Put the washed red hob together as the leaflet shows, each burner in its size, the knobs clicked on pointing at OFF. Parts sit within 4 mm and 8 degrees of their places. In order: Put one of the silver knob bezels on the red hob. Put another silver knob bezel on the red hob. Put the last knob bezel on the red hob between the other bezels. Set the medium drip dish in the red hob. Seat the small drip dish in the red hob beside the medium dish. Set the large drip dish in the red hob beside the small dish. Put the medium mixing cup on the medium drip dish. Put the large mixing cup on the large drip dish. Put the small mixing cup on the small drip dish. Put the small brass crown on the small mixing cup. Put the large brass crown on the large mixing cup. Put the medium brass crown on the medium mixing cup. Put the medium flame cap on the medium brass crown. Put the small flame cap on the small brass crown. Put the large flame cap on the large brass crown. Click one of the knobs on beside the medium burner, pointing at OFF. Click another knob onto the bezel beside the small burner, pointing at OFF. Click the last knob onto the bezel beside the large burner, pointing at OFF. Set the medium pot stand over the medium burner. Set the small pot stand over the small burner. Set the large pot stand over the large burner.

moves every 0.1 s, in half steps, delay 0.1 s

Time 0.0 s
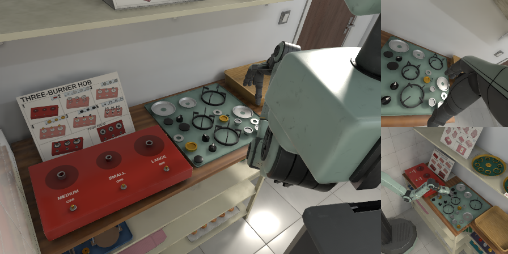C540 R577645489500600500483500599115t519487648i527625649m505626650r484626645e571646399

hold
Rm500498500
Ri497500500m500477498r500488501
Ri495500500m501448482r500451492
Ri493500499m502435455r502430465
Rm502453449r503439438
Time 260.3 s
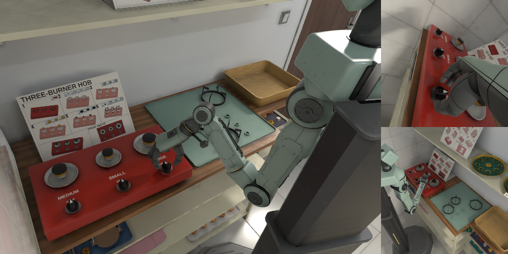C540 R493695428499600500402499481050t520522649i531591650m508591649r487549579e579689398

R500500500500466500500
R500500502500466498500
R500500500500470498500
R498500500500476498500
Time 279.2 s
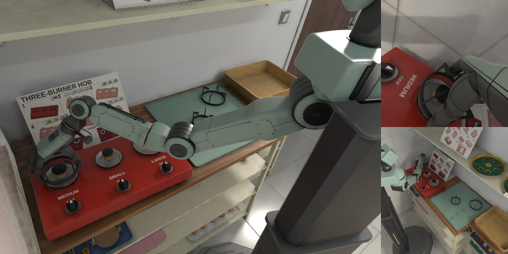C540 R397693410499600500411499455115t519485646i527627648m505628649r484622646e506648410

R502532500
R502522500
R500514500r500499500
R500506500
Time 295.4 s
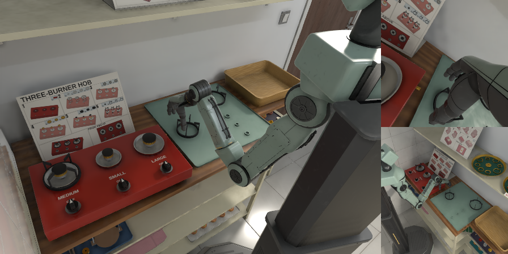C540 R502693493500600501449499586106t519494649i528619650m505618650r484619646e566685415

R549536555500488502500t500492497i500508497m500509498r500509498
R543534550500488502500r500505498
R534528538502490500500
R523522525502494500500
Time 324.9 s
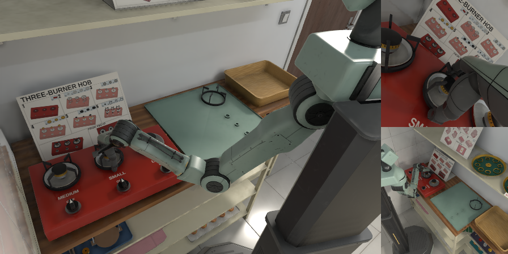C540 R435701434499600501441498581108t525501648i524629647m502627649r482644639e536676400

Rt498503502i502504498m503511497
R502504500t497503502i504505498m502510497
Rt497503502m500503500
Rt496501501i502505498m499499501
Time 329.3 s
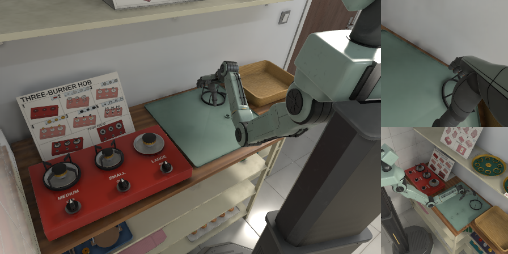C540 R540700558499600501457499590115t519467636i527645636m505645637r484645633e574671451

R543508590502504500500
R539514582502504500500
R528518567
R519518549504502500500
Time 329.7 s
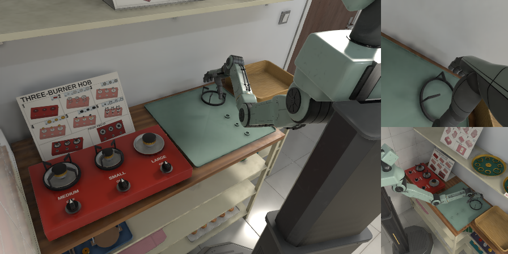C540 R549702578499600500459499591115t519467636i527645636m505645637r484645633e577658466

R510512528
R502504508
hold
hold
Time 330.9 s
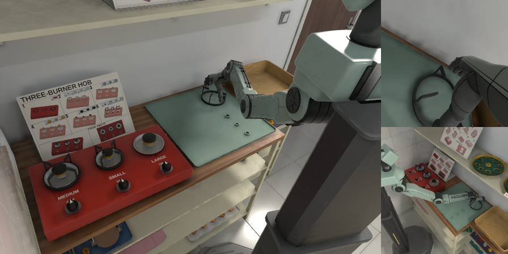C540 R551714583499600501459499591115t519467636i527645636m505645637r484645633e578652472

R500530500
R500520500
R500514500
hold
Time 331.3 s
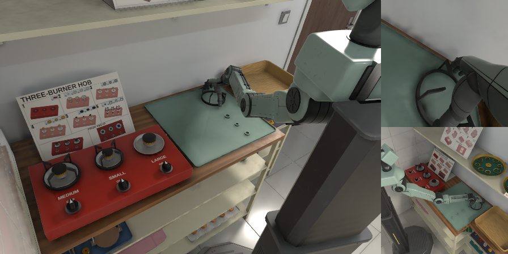C540 R551720583499600501459499591115t519467636i527645636m505645637r484645633e578651472

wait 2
Rt500501500m500499500
Rt500505501i500496503m500496503r500496503
Rt500506503i500495504m500495504r500495504
Rt500505503r500495504
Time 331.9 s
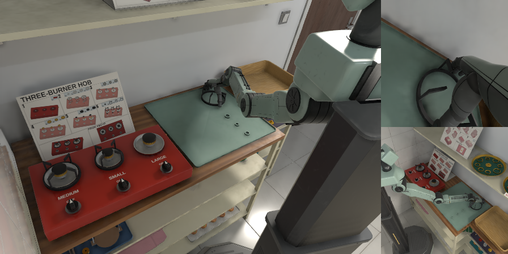C540 R551720583499600501459499591115t520469637i527644636m505644638r484645633e578651472

Rt501504503i500496503m500496503r500495504
Rt500502501i500499500m500500499r500496503
Rt500508503i500496501m500499500r500497502
Rt501515505i500493502m500497500
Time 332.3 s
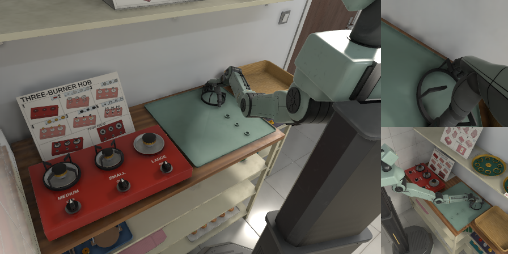C540 R551720583499600501459499591115t519473640i527639641m505639642r484638638e578651472

Rt501519506i500491503m500495501
hold
Rt500518505i499489504m500493502r500498502
hold
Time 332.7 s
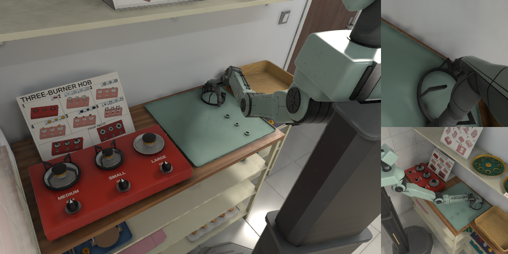C540 R551720583499600501459499591115t520478641i527637640m505638641r484637639e578650472

Rr500498501
Ri500489504m500493502
hold
Rt496514504r500499501
Rt483510502
Rt483519504
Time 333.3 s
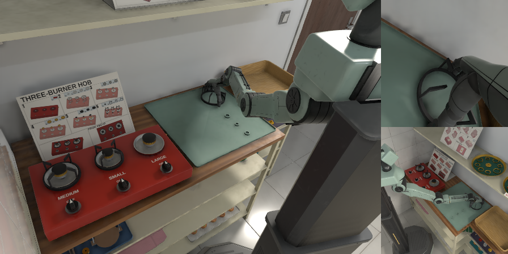C540 R551720583499600501459499591115t518478641i527637641m505638641r484634641e578650472

Rt486511502i499489504
Rt496516506i499491504
Rt498520507m500493502
Rt498520507r500498500
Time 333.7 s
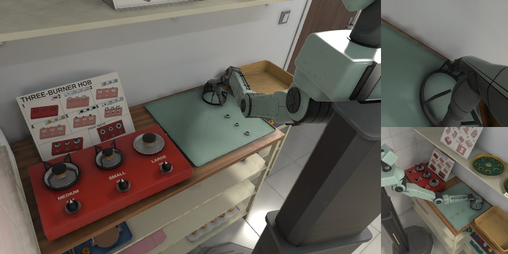C540 R551720583499600502459498591115t502476640i527634642m505637642r484635641e578651472

Rt498520507
hold
Rt499521507i499492502r501497501
Rt500523508i499493502
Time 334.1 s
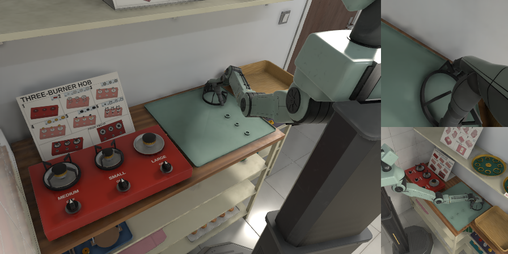C540 R551720583499600501459499591115t499477640i527634643m505638642r483635640e578650473

hold
hold
Rt501520507i499494502m500494501
Rt500508504i500497501m500497501r500499500
Rt500499500i500499500m500499500r500499500
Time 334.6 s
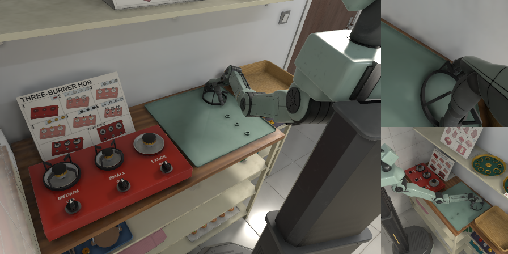C540 R551720583500600500459500591115t498478640i527635642m505639642r484636640e578650473

Ri500500499m500500499r500500499
Rt500499500i500501499m500501499r500501499
Ri500502499r500502499
R500502500t500497499i500502499m500502499r500502499
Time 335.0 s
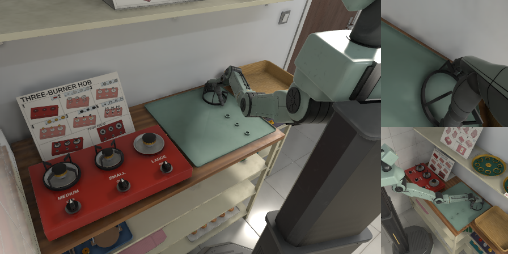C540 R551720583499600501459499591115t498477640i528636641m506640641r483637639e578650473

Rt503492495i499506495m500505495r500505496
Rt512487493i499513490m500510491r501507494
Rt515484489i499515488m500512489r501509492
Rt514494497i500508494m500506495r500505496
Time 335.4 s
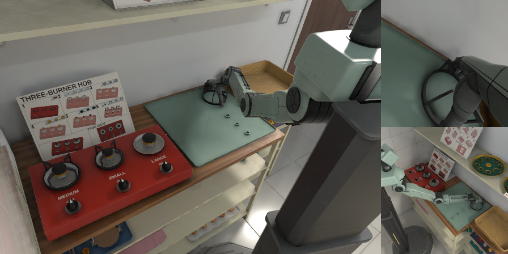C540 R551721583499600501459499591115t506467635i527646634m505648634r484643634e578651472

Rt510501502i500501500m500500501r500501499
Rt506504504i500497503
Ri500497503m500497503
Rt501502501i501497502m500497502
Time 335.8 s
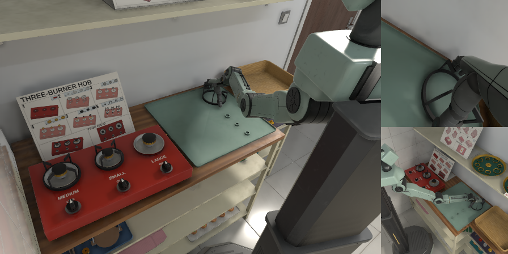C540 R551720583499600501459499591115t518465635i527649631m505650633r484646632e578651472

Ri501497503m500497503
Rm500497503
Ri500497503m500497503
Rm500498501
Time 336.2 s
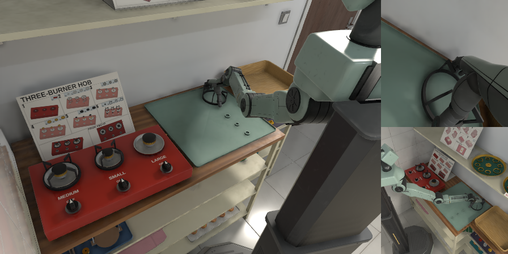C540 R551720583499600501459499591115t519467636i528646635m505647636r484646632e578651472

R502500502500496500500
R506500504500490500500
R508500508500486500500
R508500508500484500500
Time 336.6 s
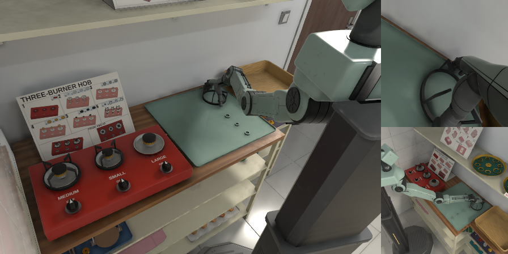C540 R552721584499600501454499589115t519467636i527644636m505645637r484646632e578649474

R508498508500488500500
R504498504500494500500
hold
hold
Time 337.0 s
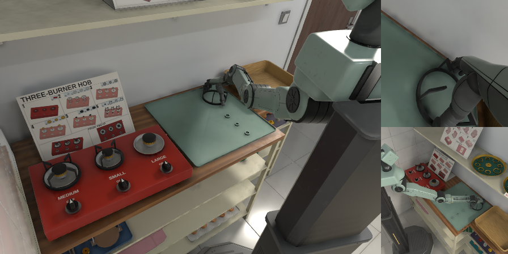C540 R553720585499600501448499585115t519467636i527644636m505645637r484646632e580644478

Rt500499500i500499501m500499501r500499501
Rt501503502i500495504m500496504r500495504
Rt501507504
Rt500504502i500495504m500495504r500495504
Rt500503501i500496503m500495503r500496503
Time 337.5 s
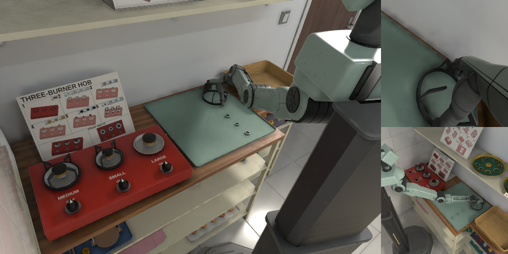C540 R553720585499600501448499585115t520471638i527640640m505641640r484642635e580644478

hold
Rt500502501
Rt500503502r500499501
Rt500504502i500496502m500498501r500496503
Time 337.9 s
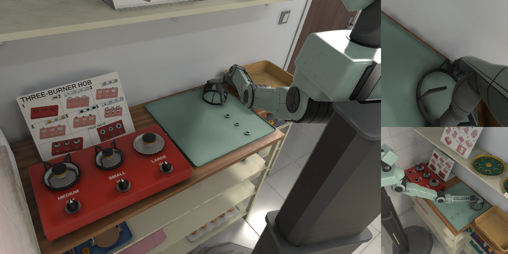C540 R553720585499600501448498585115t520473639i527637642m506638642r484638638e580644478

Rt500512504i500491503m500495501r500494504
Rt500516505i500489504m500494501
Rt500512504i500491503m500495501
Rt500513505i499490504m500494503r500497502
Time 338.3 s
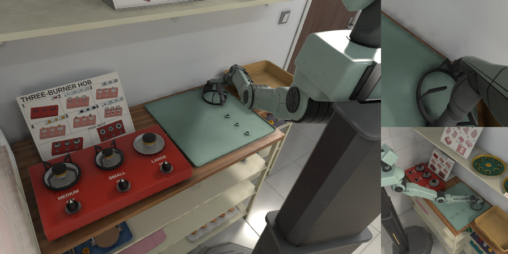C540 R553720585499600501448498585115t520476640i528635643m506636643r484633642e580644477

Rt500511504i499491504m500495502
Rt500509503i499492503
Rt499504501i500495502m500497501r500498501
R500500500t499502500i500496502m500498501
R500496500t499500500
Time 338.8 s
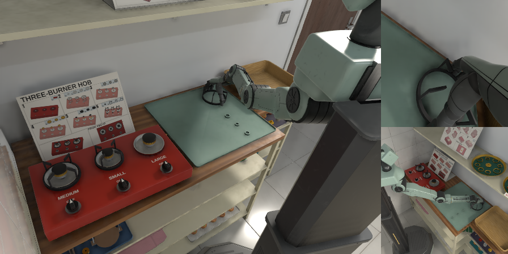C540 R553720585499600502448498585115t520476641i527636643m505637643r484632643e580644477

R500490500t499500499i499496501r500499500
R500484500t499498498i499498500m500499500
R500482500t499499499
R500486498i500502499m500501499r500502499
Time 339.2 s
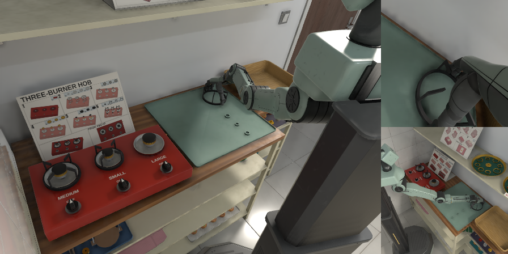C540 R553718585499600501448498585115t520474640i527634644m505636644r484631643e580645477

R500494498t503501501i500503498m500502499r500507495
hold
hold
Rt498501501i500501500r500502499
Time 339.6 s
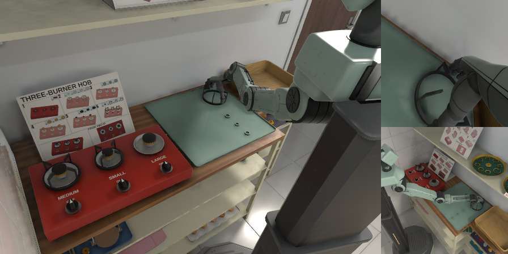C540 R553716585499600501448499585115t521475640i527636642m505637643r484636639e580646476

Rt497499500i500503499m500502498r500503498
Rt497495497i500506496m500506495r500507495
Rt498494496
hold
Rt501498498m500502499
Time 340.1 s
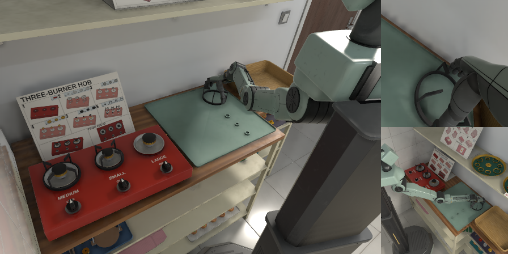C540 R553716585499600501448499585115t519471638i527642639m505642639r484643634e580646476

hold
hold
R500506500t502499500
R500514500
R500518500
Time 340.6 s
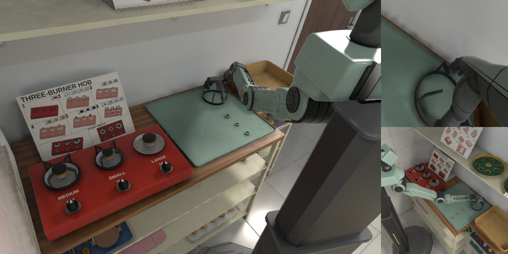C540 R553717585499600501448499585115t518469637i527643638m505644638r484644634e580645477

R500516500
R500510500
hold
hold
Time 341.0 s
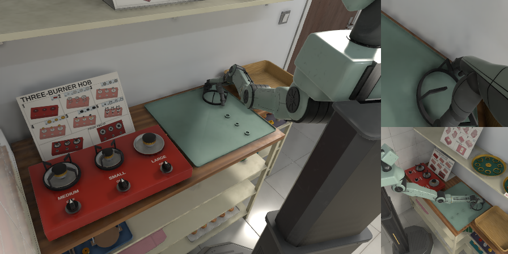C540 R553720585499600501448499585115t519468637i527643638m505644638r484644634e580644477

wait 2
Rt500504502i500496503m500497503r500497502
Rt500507504i500493505m500493505r500494505
Rt500510506i500490507m500490507r500490507
Rt500510506i500489507m500489507r500489508
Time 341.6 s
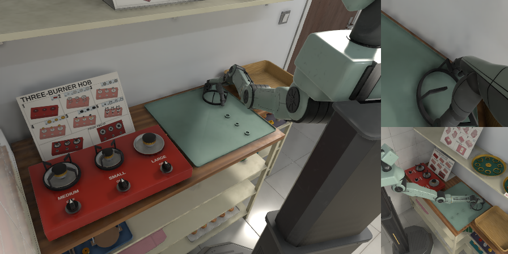C540 R553720585499600501448499585115t519471638i527640640m505641641r484642636e580644477

Rt500500501i500493505m500488507r500489507
Rt500497497i500497501m500498500r500495503
Rt500504500i500494501m500498498
Rt500514504i500493501m500499498
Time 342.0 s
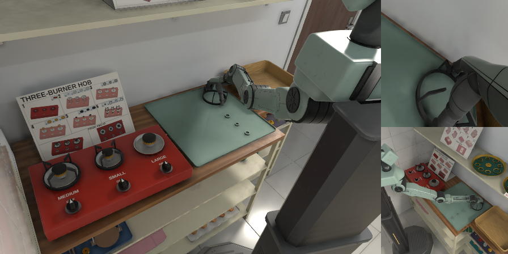C540 R553719585499600502448497585115t520472640i527634645m505634647r484630644e580644477

Rt500516506i500491502m500497500
Rt500516505i500488505m500493503r500496501
R500502500500500500500t499514504i499486506m500491503
hold
